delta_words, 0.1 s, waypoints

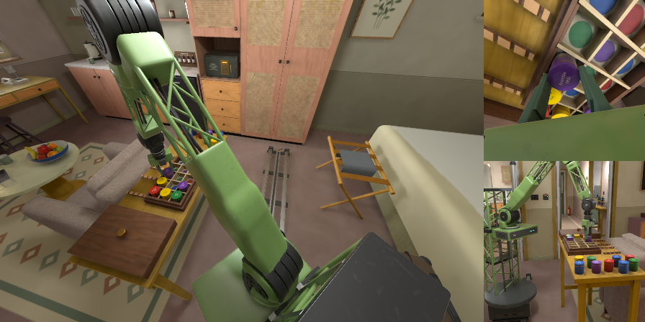R -419 682 611, 0 100 0, 86 0 52, 49. Base. Camera 754, 0 70 72, 100 0 0

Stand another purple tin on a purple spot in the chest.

R down 14 tipaway 0 close 10 B500500500
